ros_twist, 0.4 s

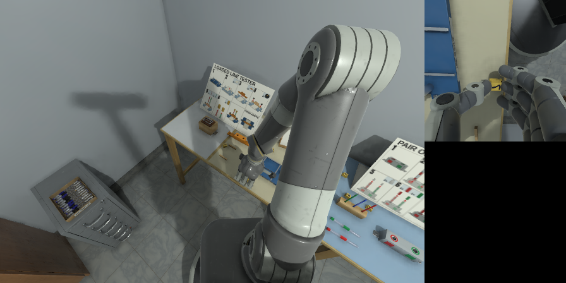R 396 -27 51, 0 0 -100, -75 66 0, 14, tips 0 -18 175, 30 14 177, 0 19 178, -30 14 177. Base. Camera 14 154 846, 61 -2 -79, -3 -100 0

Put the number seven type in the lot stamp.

twist: {linear: {x: 0.000, y: 0.001, z: 0.014}, angular: {x: 0.00, y: 0.00, z: 0.00}}
gripper: {position: 0.000}
thumb: {thumb_x: 0.000, thumb_y: -0.003, thumb_z: 0.001}
index: {index_x: 0.000, index_y: 0.002, index_z: 0.003}
middle: {middle_x: 0.000, middle_y: 0.003, middle_z: 0.000}
ring: {ring_x: 0.000, ring_y: 0.002, ring_z: 0.003}
cmd_vel: {linear: {x: 0.000, y: 0.000}, angular: {z: 0.000}}
